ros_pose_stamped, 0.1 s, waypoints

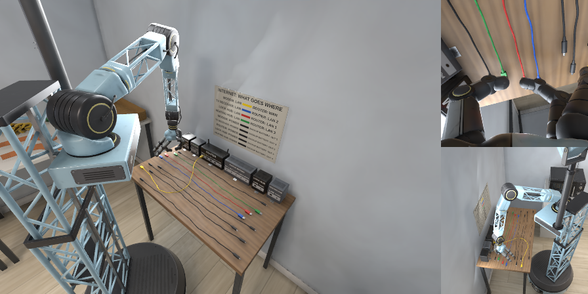R 306 561 67, -6 -1 -100, -95 -30 6, 18, tips 0 -22 158, 30 124 157, 0 20 160, -30 125 157. Base. Camera 323 -640 881, 22 81 -55, 97 -23 5
pose: {position: {x: 0.3064, y: 0.5607, z: 0.0669}, orientation: {x: 0.806, y: -0.591, z: -0.022, w: 0.023}}
gripper: {position: 0.0182}
thumb: {thumb_x: 0.0000, thumb_y: -0.0218, thumb_z: 0.1578}
index: {index_x: 0.0303, index_y: 0.1243, index_z: 0.1568}
middle: {middle_x: 0.0000, middle_y: 0.0197, middle_z: 0.1604}
ring: {ring_x: -0.0303, ring_y: 0.1247, ring_z: 0.1566}
base: {forward: 0.0000, left: 0.0000, turn_left: 0.000}

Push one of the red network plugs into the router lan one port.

pose: {position: {x: 0.2587, y: 0.5897, z: 0.0655}, orientation: {x: 0.883, y: -0.468, z: -0.012, w: 0.028}}
gripper: {position: 0.0189}
thumb: {thumb_x: 0.0000, thumb_y: -0.0221, thumb_z: 0.1581}
index: {index_x: 0.0303, index_y: 0.1244, index_z: 0.1567}
middle: {middle_x: 0.0000, middle_y: 0.0198, middle_z: 0.1603}
ring: {ring_x: -0.0303, ring_y: 0.1253, ring_z: 0.1567}
base: {forward: 0.0001, left: 0.0000, turn_left: 0.000}
